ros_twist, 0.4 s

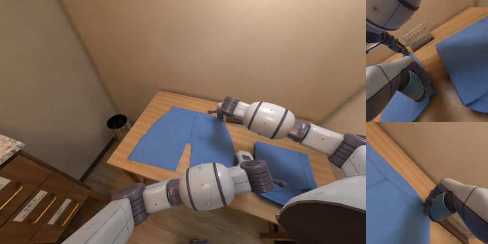R 674 -429 37, -2 -12 -99, 93 -38 3, 0, tips 22 55 150, 29 73 154, 7 67 152. L 327 -362 47, -2 0 -100, -90 44 2, 0, tips 23 -51 150, 30 -71 154, 6 -72 153. Base. Head -16 50. Camera 158 -21 713, 62 -18 -76, -27 -96 0

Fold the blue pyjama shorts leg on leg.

right_twist: {linear: {x: 0.008, y: 0.013, z: 0.071}, angular: {x: -0.04, y: 0.02, z: 0.00}}
right_gripper: {position: 0.000}
right_thumb: {thumb_x: 0.000, thumb_y: 0.000, thumb_z: 0.000}
right_index: {index_x: 0.000, index_y: 0.000, index_z: 0.000}
right_middle: {middle_x: 0.000, middle_y: 0.000, middle_z: 0.000}
left_twist: {linear: {x: 0.014, y: 0.023, z: 0.112}, angular: {x: -0.07, y: 0.05, z: 0.01}}
left_gripper: {position: 0.000}
left_thumb: {thumb_x: 0.000, thumb_y: 0.000, thumb_z: 0.000}
left_index: {index_x: 0.000, index_y: 0.000, index_z: 0.000}
left_middle: {middle_x: 0.000, middle_y: 0.000, middle_z: 0.000}
cmd_vel: {linear: {x: 0.000, y: 0.000}, angular: {z: 0.000}}
head: {pan: 0.00, tilt: 0.00}
